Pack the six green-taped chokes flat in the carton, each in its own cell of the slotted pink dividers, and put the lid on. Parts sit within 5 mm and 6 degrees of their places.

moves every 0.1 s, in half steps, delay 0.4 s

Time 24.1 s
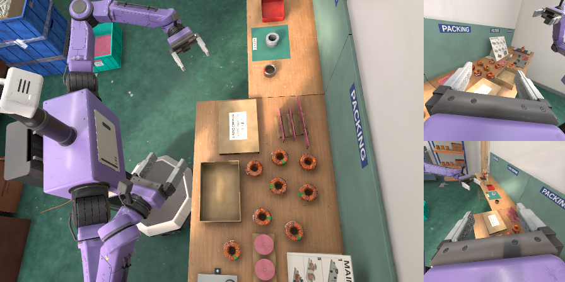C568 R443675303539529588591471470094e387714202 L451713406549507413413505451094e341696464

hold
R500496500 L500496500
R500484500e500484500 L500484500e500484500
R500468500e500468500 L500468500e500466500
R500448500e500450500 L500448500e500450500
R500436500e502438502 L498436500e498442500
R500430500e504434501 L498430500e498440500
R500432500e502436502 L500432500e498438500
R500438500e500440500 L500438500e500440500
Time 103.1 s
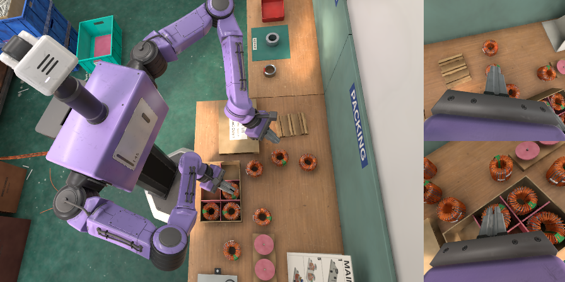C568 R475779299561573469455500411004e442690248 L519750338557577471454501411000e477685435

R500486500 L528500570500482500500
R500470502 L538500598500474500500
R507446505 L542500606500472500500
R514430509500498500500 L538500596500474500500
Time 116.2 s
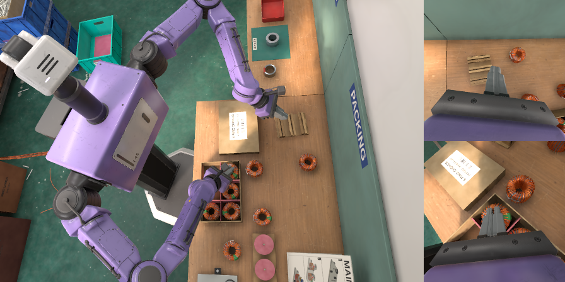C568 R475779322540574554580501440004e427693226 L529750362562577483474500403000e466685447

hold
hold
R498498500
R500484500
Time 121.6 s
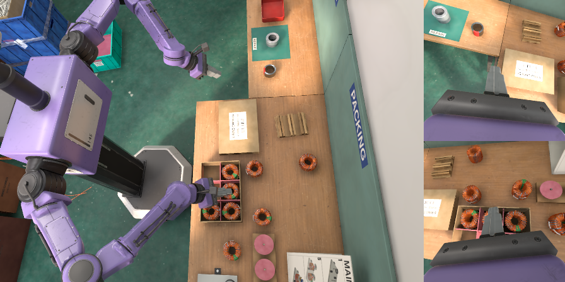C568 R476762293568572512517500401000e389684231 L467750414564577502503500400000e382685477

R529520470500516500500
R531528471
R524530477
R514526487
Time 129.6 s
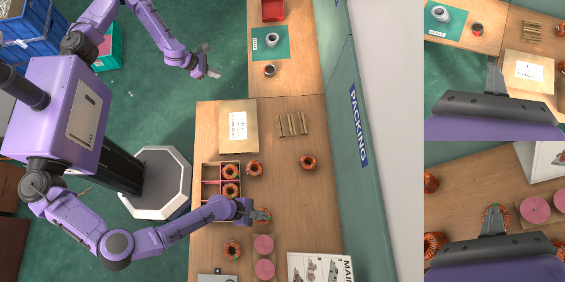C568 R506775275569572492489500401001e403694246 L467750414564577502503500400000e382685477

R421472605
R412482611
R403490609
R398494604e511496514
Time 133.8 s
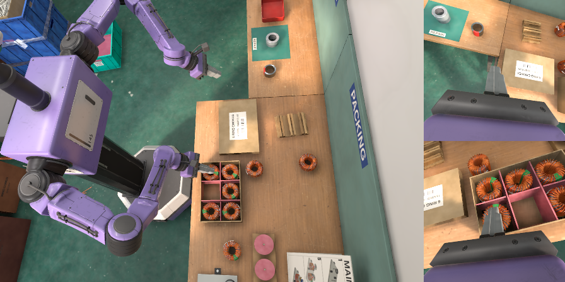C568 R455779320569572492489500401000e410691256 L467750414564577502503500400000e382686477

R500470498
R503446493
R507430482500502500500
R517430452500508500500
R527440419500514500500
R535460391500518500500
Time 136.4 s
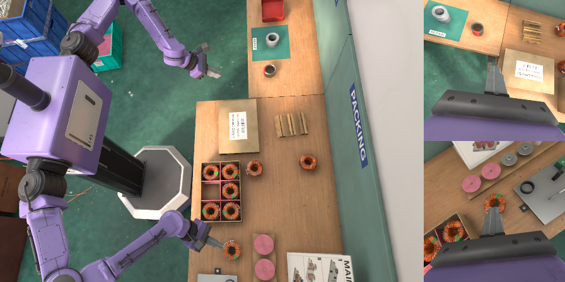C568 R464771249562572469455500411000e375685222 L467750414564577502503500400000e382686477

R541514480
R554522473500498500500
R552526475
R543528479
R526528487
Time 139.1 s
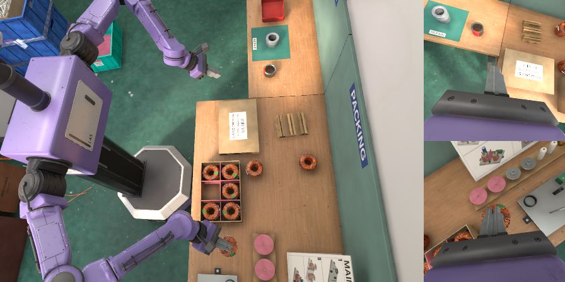C568 R473761249562572469456500410004e379681224 L467750414564577502503500400000e382686477

R451500640e579498570
R451504634
R458514616
R467524590
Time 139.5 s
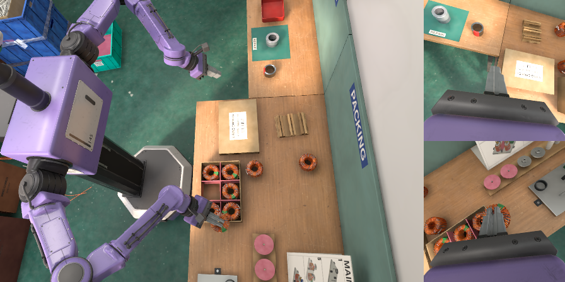C568 R466759271562572469456500410004e387678230 L467750414564577502503500400000e382686477

R478528555
R489524527
R496514509
hold
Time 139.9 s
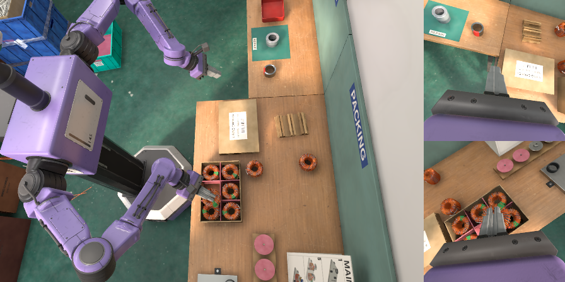C568 R458760293562572469456500410004e400678241 L467750414564577502503500400000e382685477

R498500500
R498498500
hold
hold
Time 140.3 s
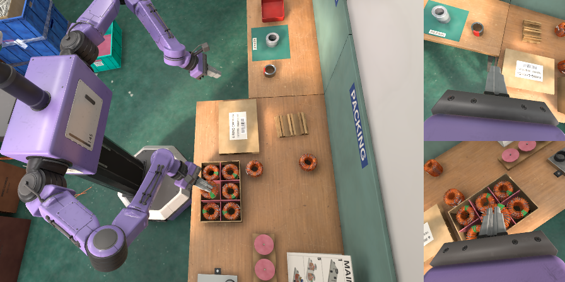C568 R456765299562572469456500410004e404680247 L467750414564577502503500400000e382685477

R498508500
R498522502
R498538502
R498550502
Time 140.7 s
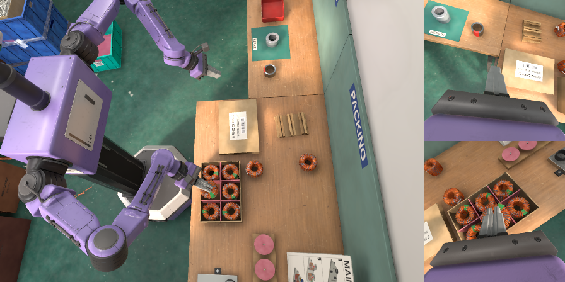C568 R455765300562572469456500410004e404681247 L467750414564577502503500400000e382685477

R498556500
R498554500
R498542500
R498528500
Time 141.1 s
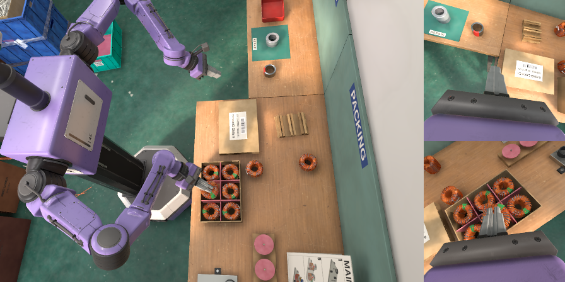C568 R455769300562572469456500410004e405682248 L467750414564577502503500400000e382685477

hold
R498504500
hold
R498498500
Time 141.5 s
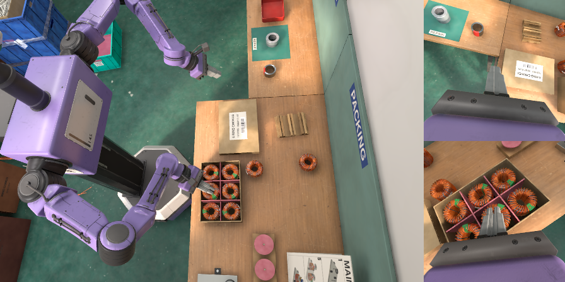C568 R455778300562572469456500410004e407688250 L467750414564577502503500400000e382685477

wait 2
R498498500500500500495 L505512495500502502500
R498496500 L512530489501502504500
R498486500 L525562481500504508500
R502472500 L535590473500504510500
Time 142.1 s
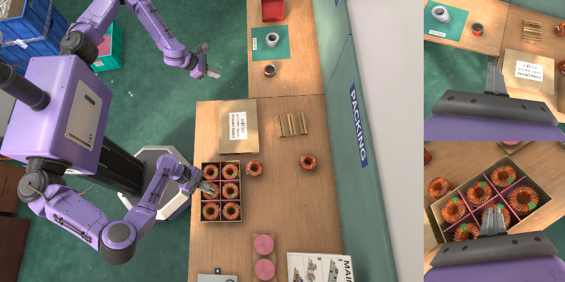C568 R455779300562572469456500410004e407689251 L467750414564577502503500400000e382685477

R505448505 L535600473500504510500
R509432515 L528592476
R516436527500494500500 L516566487499502504500
R523454542499486504500 L507544495
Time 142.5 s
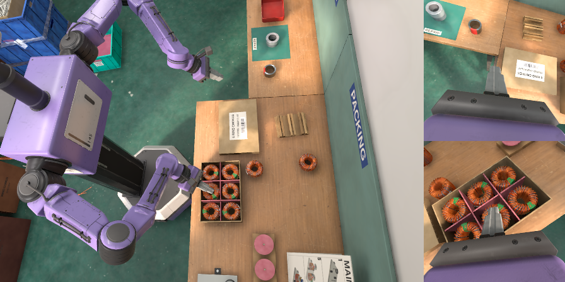C568 R455778300562572469456500410000e407689251 L469754413563578502502500400000e385686476

R533476563502476508500 L502522500
R545488581502466510500
R556498599502460512500
R560504608502456512500
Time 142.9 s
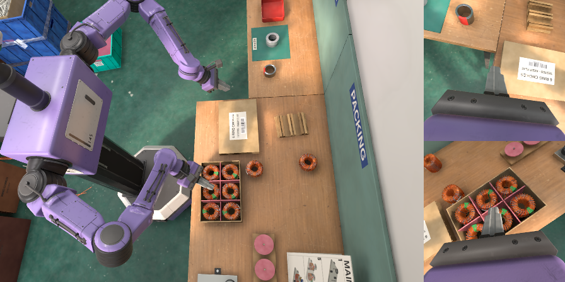C568 R457769302562572470456500410000e406683250 L474769409559581501500500400000e395689469

R556508605505456513500
R547508591504460511500 L500500500
R534508567504466509500
R524508546503476505500
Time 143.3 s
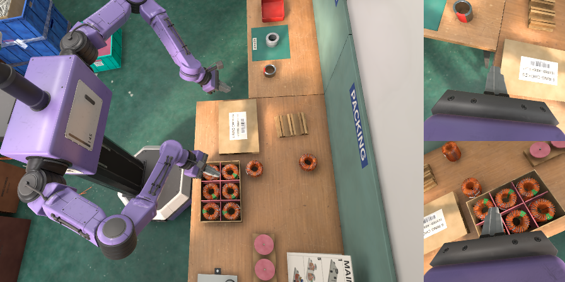C568 R464766316563576482474499403000e409683254 L474772409559581500500500400000e396690469

R520514537503484504500
R519524535
R516526527
R509524516
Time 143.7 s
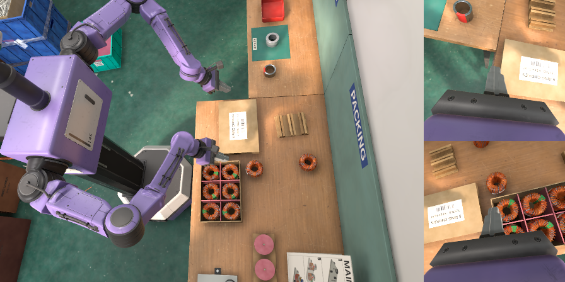C568 R472768330560580497496499400000e412686261 L474772409559581500500500400000e396690469

R503516505
hold
hold
hold
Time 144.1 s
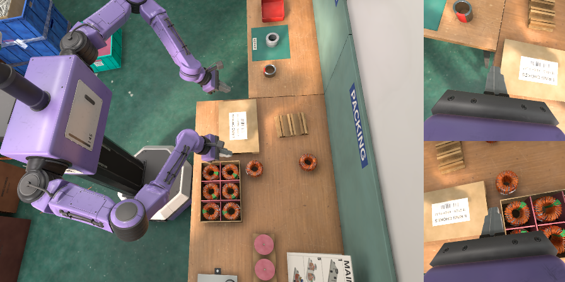C568 R474771335559581500501500400000e413689265 L474772409559581500500500400000e396690469

hold
R511506502 L510506498
R523516504 L522516496
R542532506 L543534491
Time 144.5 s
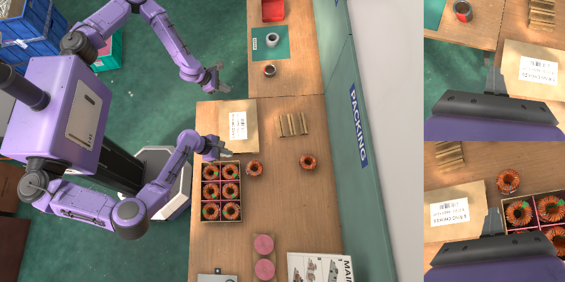C568 R475773335559581500501500400000e414690266 L474772409559581500500500400000e396690469

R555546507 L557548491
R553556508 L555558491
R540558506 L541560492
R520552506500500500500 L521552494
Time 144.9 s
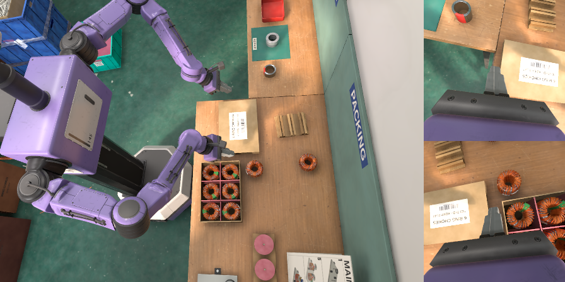C568 R477774336559581500501500400000e414691267 L476774409559581500500500400000e397691468

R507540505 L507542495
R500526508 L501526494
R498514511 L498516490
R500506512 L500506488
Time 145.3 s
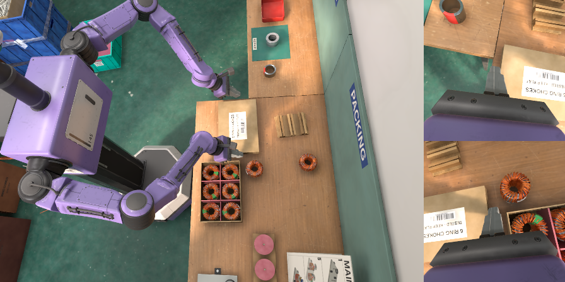C568 R485783337559581500501500400000e415697273 L484783407559581500500500400000e403694462

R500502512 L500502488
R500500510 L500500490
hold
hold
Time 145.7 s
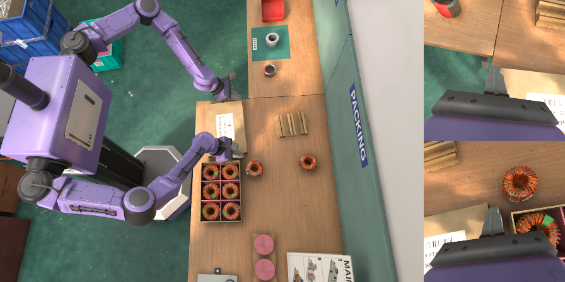C568 R485787338559581500500500400000e415701276 L485787406559581500500500400000e405697459

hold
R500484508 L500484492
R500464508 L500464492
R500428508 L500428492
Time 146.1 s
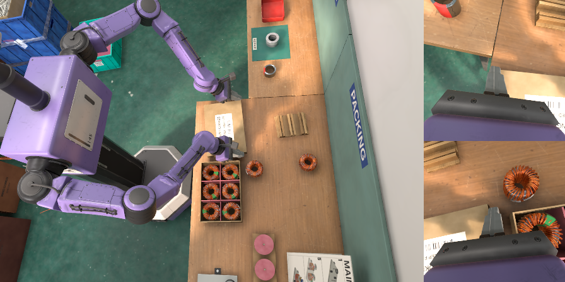C568 R485787339559581499500499400000e415701277 L485788406559581501501501400000e406698458

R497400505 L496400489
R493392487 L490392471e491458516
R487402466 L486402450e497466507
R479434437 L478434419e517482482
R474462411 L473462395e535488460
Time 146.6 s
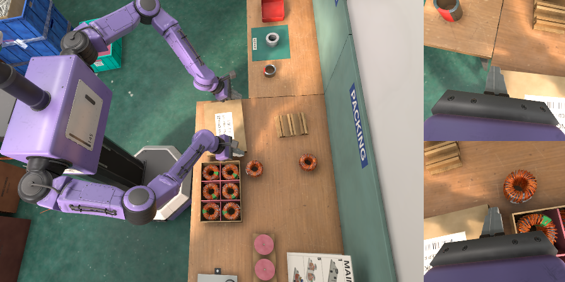C568 R485783339559581499500499400000e415698276 L485783406559581501501501400000e405695459

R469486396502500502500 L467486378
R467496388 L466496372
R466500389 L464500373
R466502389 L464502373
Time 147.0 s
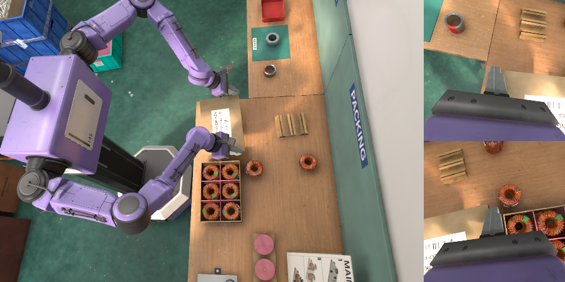C568 R484767334559581499500499400000e414688268 L484768401559581501502501400000e405689461

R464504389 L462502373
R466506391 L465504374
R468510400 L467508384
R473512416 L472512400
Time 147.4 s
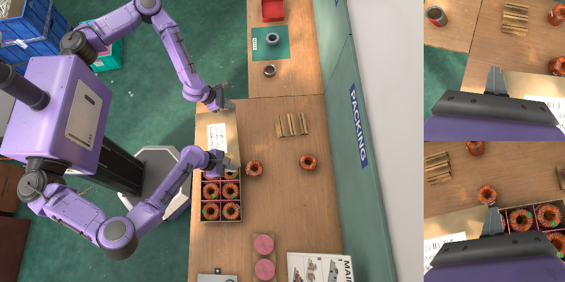C568 R479766316559581499500499400000e407685252 L479766382559581502501501400000e413689451

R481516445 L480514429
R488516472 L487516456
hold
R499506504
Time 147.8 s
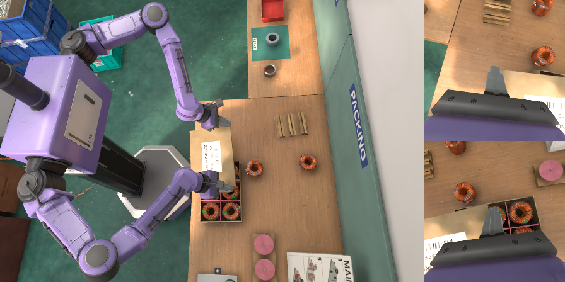C568 R474767297559581499500499400000e397684238 L474767363559581502501501400000e420690437

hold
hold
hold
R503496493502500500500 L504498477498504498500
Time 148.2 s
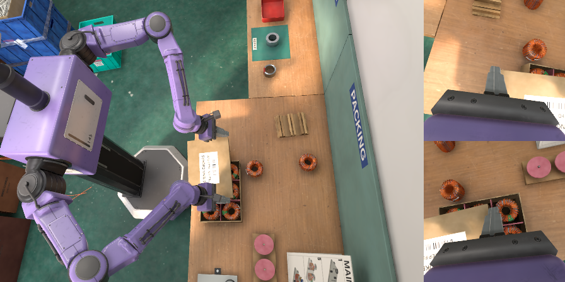C568 R471770289559581499500499400000e392685233 L471770355559581502501501400000e422692430

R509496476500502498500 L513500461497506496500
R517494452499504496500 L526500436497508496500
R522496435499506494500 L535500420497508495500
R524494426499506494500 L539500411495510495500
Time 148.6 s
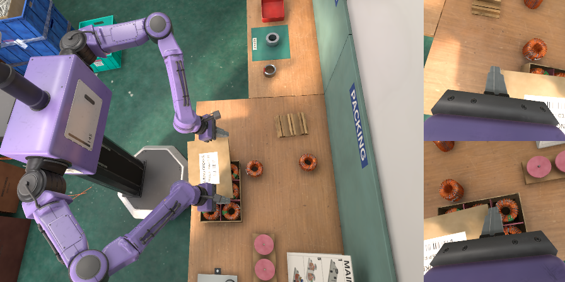C568 R472770289558581499500499400000e392685233 L471770355559581501501501400000e422692429

R524496426499506494500 L537500411495510495500
R520498439 L531502422495510495500
R516504456499504496500 L523506440
R510510478 L513512461
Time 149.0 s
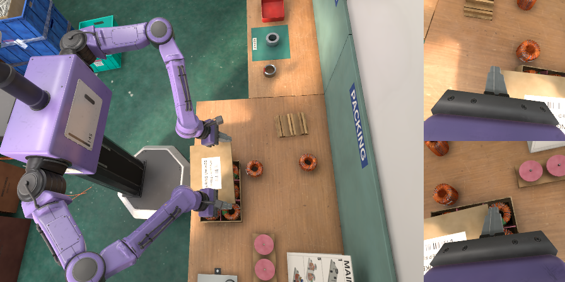C568 R473770283559580497498498400000e389685231 L474771350560580500500500400000e423694423

R506514491 L504516477
R507512496 L505512483498504498500
R510506498 L505508483
R510502498 L507502482
